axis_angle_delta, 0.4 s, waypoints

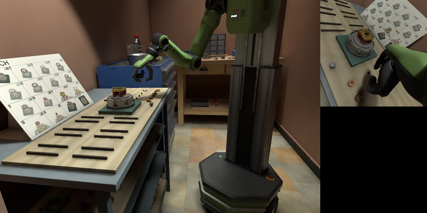R 556 -252 929, 0 0 -100, 94 -33 0, 11, tips 17 29 106, 18 65 108, 6 43 74, -10 40 66. Base. Camera 1144 554 1121, -62 -72 -31, -75 66 -5

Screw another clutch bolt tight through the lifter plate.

position: -4.3 -0.5 -4.5; rotation: -0.02 0.28 -0.96 1.3; gripper: 1.1; thumb: 0.0 0.0 0.0; index: 0.0 0.0 0.0; middle: 0.0 0.0 0.0; ring: 0.0 0.0 -0.1
base: 0.0 0.0 0.0
